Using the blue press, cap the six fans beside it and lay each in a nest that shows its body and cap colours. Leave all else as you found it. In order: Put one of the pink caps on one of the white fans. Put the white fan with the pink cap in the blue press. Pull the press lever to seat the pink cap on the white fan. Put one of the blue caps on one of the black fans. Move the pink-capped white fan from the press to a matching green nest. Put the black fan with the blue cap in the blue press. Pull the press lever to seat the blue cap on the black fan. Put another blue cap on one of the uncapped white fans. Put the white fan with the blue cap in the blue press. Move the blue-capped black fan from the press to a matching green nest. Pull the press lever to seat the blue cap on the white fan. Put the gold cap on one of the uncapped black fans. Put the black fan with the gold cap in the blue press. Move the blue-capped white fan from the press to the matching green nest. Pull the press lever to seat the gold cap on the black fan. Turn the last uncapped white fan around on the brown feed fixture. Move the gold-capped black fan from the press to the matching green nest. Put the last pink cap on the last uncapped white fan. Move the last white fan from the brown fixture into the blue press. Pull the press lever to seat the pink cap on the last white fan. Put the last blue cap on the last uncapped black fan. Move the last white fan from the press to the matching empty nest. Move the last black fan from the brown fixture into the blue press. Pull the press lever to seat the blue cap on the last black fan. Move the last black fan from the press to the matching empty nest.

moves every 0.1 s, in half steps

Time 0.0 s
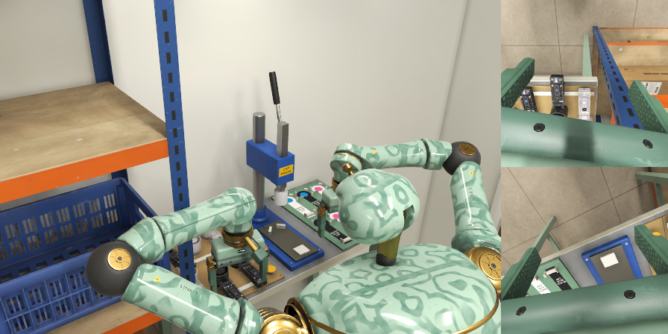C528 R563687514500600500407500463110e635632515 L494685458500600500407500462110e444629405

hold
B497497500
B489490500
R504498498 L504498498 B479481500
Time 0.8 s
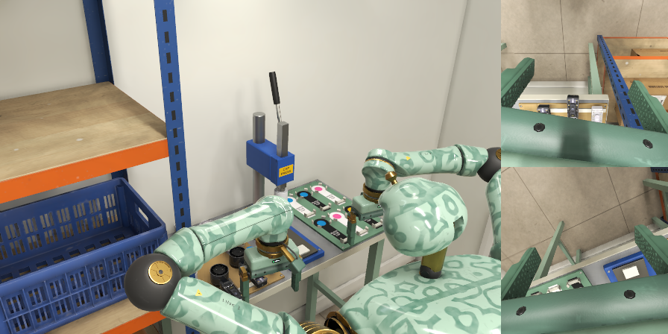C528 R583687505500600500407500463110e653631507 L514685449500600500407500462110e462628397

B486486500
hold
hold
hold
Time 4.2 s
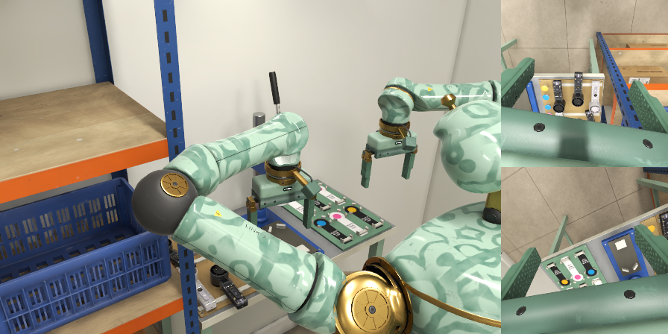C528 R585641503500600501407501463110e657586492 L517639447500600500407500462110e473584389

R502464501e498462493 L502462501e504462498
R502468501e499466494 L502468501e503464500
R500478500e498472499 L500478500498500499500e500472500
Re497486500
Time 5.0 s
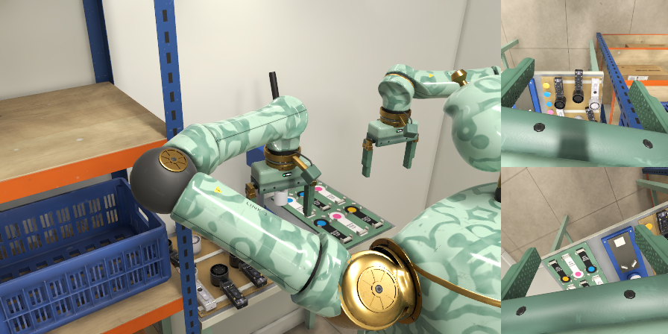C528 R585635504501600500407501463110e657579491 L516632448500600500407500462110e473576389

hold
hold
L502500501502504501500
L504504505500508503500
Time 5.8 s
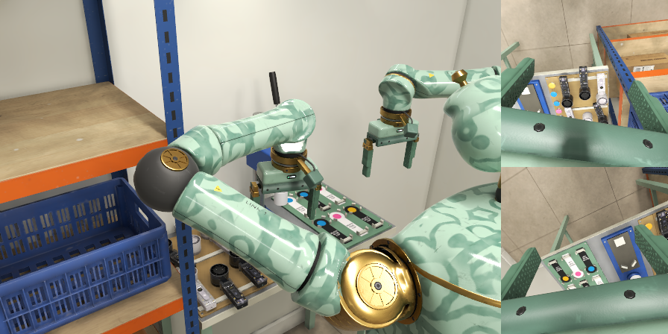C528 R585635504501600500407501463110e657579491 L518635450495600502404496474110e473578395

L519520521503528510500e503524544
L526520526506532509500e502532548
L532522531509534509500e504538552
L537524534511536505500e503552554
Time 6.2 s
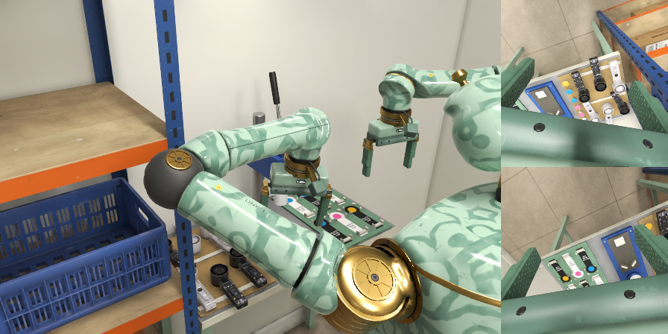C528 R585634504501600500407501463110e657578491 L524639456489599507401490496110e474585405

L544524535512538504500e506560556
L550522537516538502500e507564552
Re500500500 L556520539518538499500e511576550
L559516538521536495500e512590548
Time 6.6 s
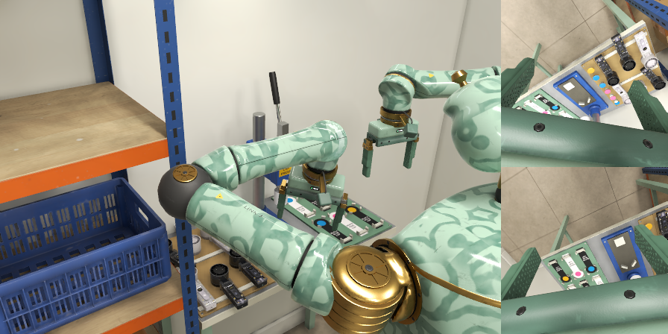C528 R585635504501600500407501463110e657579491 L534645464492598520403487523110e476598417

L560512539524534491500e516598542
L560508539527528487500e521604535
L556502539527522483500e527610527
L547498537529516481500e530616517
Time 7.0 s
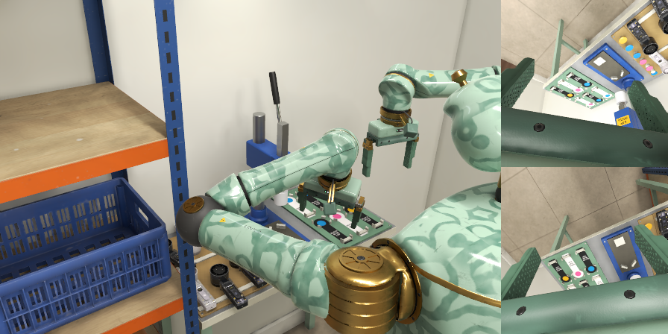C528 R585634504501600500407501463110e657579491 L547646472506592538409490540110e481620425

L536496536528508478500e535620506
L520494534527500477500e542622496
L501498533524490478500e547622483
L480504527521482478500e551618471
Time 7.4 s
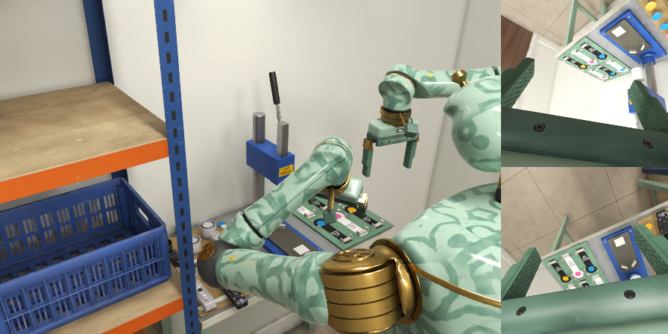C528 R585634504501600500407501463110e657579491 L551646480520582554408497539110e489645424

L461514523517476480500e554612460
L442526515513468482500e557606450
L426538506506462485500e560598442
L416552493499460487500e562588436
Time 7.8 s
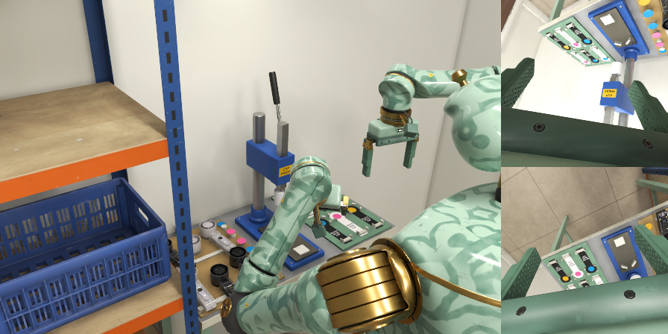C528 R585634504501600500407501463110e657579491 L539652483518574565402507518110e501668414

L409566478494458491500e562578432
L406576463490456493500e560568428
L408582450485456497500e558556428
L412586438481458499500e555544429
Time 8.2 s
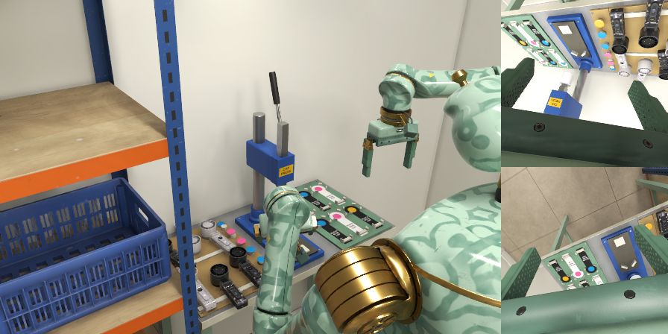C528 R585635504501600500407501463110e657579491 L522665477504577564401513491110e514682399

L420584427480462500500e552536432
L429580421477464501500e549528437
L440572419476468502500e544520443
L451562422478472503500e539514450
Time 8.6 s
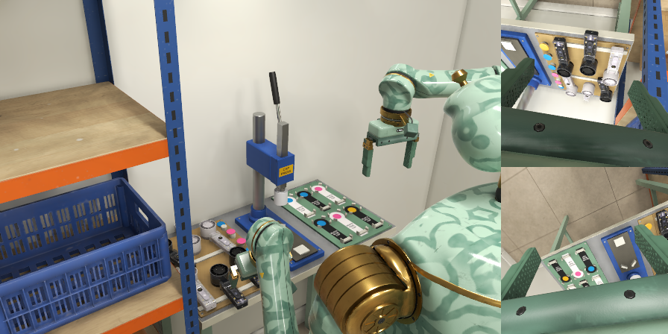C528 R585634504501600500407501463110e657578491 L504685459487587547409508460110e524688385

L463552428480478503500e534512458
L470542439483482503500e526508467
L478530452487486501500e521504475
L488520466490490500500e515502483
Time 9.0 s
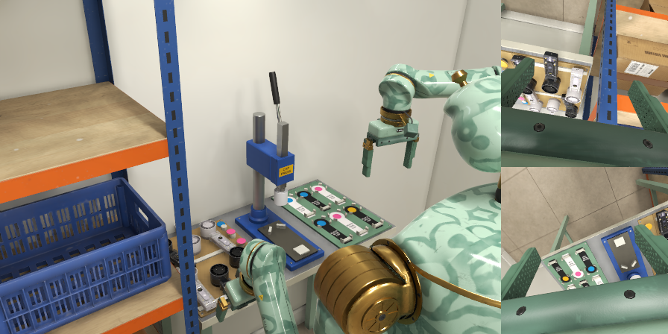C528 R585634504501600500407501463110e657579491 L497694445480592534415502447110e530690377

L494510481e508500493
Le503500500
hold
hold
hold
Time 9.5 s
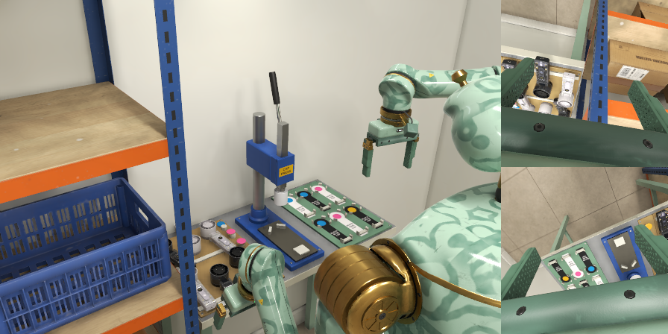C528 R585634504501600500407501463110e657579491 L496696443480593532416500445110e531690375

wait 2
R498500499
R494504495498502503500
R487510488494502508500
R480516480490504510500e501512506
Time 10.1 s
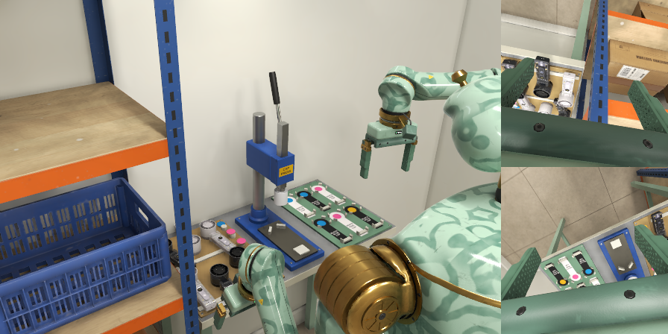C528 R583636502497600497407496464110e657580491 L496696443480593532416500445110e531690375

R470520473485506514500e499520509
R460524463480510517500e496528512
R453526456475514521500e499536514 L498500499
R447526447469518525500e501542516
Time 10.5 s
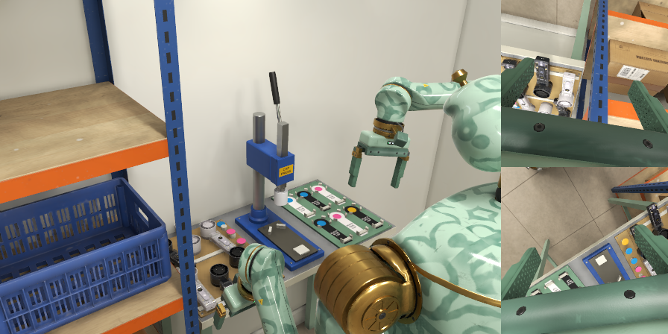C528 R574641494483597483406479474110e656585493 L496696443480593532416500445110e531690375

R440522436463522527500e500554517
R435514430456526530500e503560517
R432504428449532529500e504564515
R429492428439538530500e505570514
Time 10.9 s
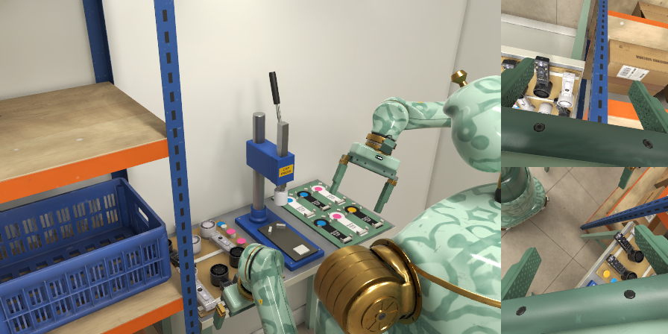C528 R560644479458581459410456505110e656597497 L496696443480593532416500446110e531691376

R429478431428542527500e505576511
R429464441419548523500e510582507
R433450456410552521500e510588503
R439444478401556517500e517594497
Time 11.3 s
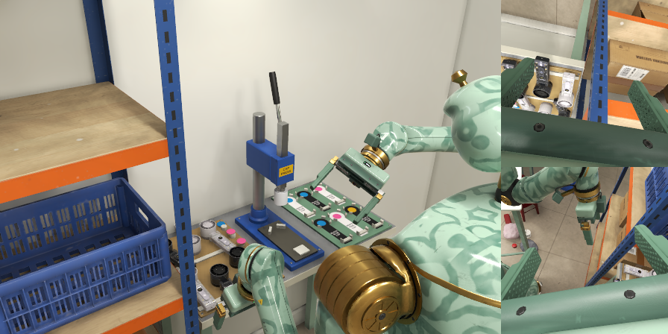C528 R545636468430541442429464561110e657613498 L496696442480593532416500445110e531690375

R446440503393558511500
R454440526386556506500
R460444548384554507500
R467454562386552506500
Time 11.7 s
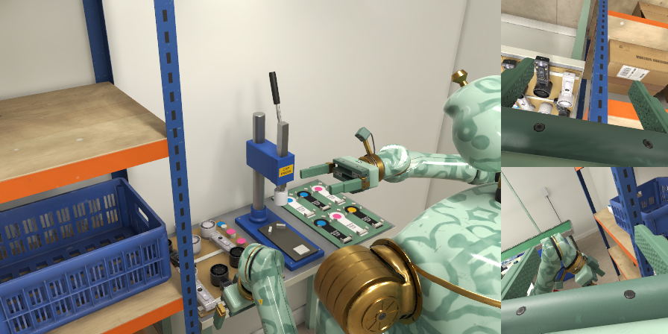C528 R536624475408495462462527589110e659632496 L496696443480593532416500446110e531690375

R474466573388548504500
R481482580388546504500
R492502586386544506500
R504524590386544506500e488578462
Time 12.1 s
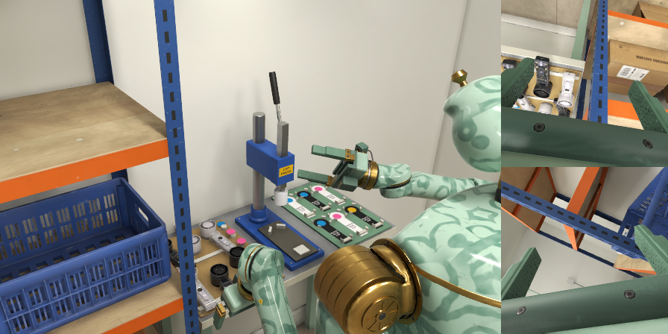C528 R532621489402479501483581556110e657647491 L496696443480593532416500445110e531690375

R516546586389544506500e490570460
R525564578392542505500e488566459
R533578564395542505500e486564455
R538590550400542504500e484560454
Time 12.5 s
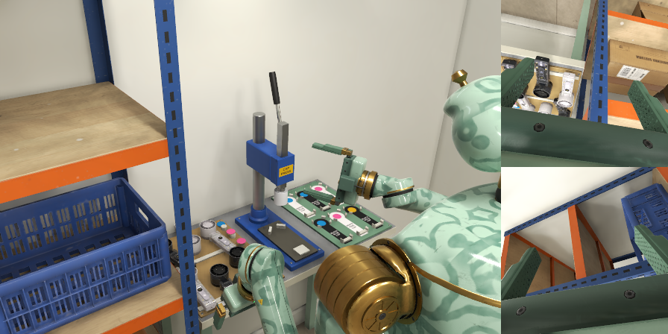C528 R538636507412497547485596477110e655660482 L496696443480593532416500445110e531690375

R545598533404542502500e485556452
R552604521410542501500e485552452
R557604507414542499500e487546453
R561604498418544497500e489540455
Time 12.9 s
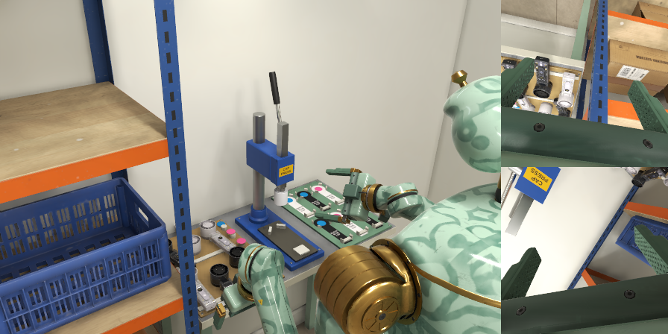C528 R549658510429534562469564430110e653671472 L496696443480593532416500446110e531691376

R566600491424544496500e494532458
R571596485429544495500e497528463
R573588482433542493500e501524468
R571578480440542491500e500520473
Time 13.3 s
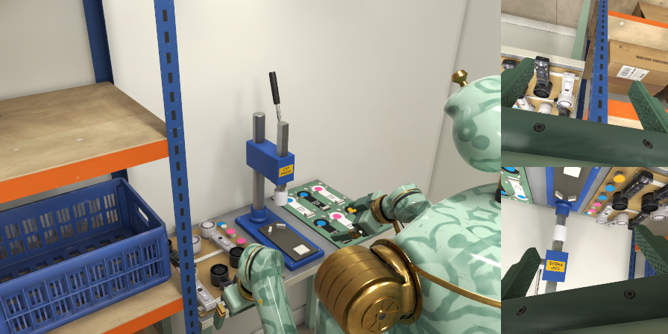C528 R564678507449566555447526419110e653677465 L496696442480593532416500446110e531690375

R568568478447540491500e501514476
R567558477454536491500e504514478
R561548478463532490500e504512481
R555540479468530489500e501510481
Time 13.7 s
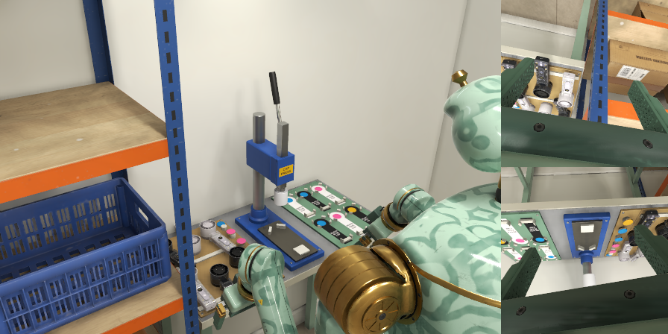C528 R577689502466584542428506431110e654680460 L496696443480593532416500445110e531690375

R549530481474526491500e502508484
R542524484479522492500e502508487
R534520488483518493500e500506490
R527516490486514495500
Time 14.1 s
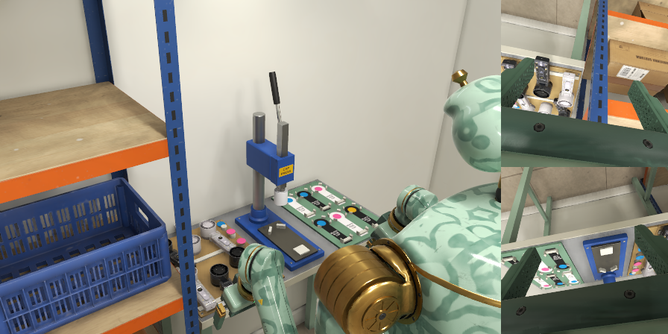C528 R586694499476591534419501442110e655682457 L496696443480593532416500445110e531690375

R519510491491510496500
R514506495495506496500
R507502498497504498500
hold
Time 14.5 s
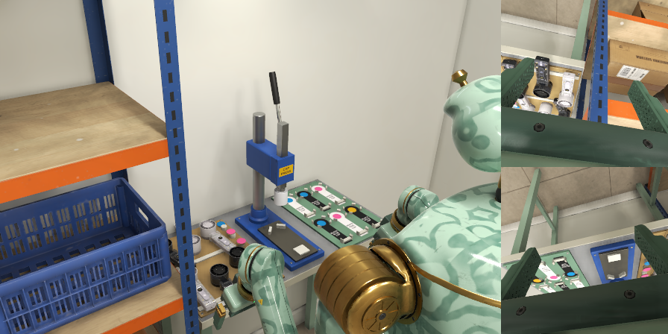C528 R588696498480593531416500446110e655683455 L496696442480593532416500445110e531690375

hold
hold
B502499500
B505497500
B509493501
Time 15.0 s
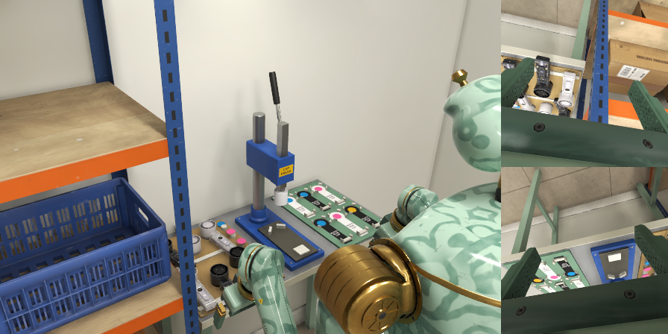C528 R588695499480593531416500446110e655683456 L496696443480593532416500445110e531690376

B513490502
R502502501 B517488502
B521486502
L500500500 B524483502
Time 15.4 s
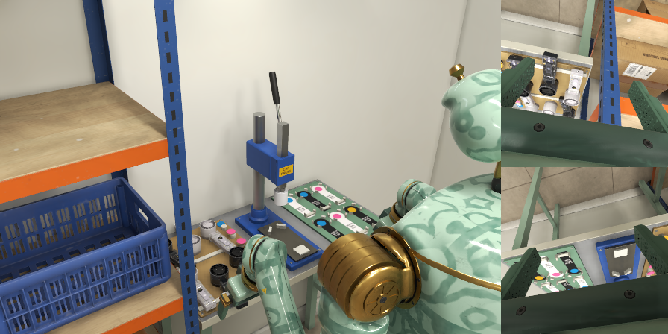C528 R590696507480593531416500445110e657683465 L498696451479593532416500445110e533690384

B527481502
B530479503
B531478503
B532477503
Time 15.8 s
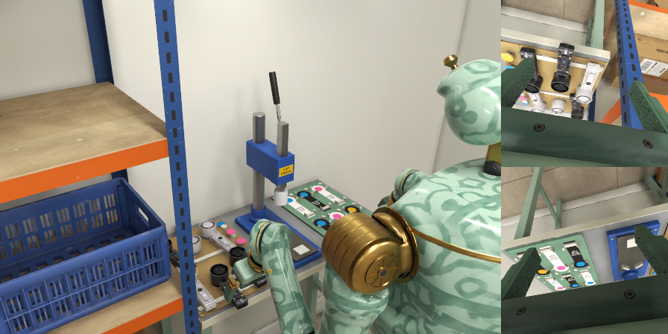C528 R592696522479593531417500444110e660683480 L501696465479593531417500444110e537690398

B533477503
B534476503
B533477503
B532478503
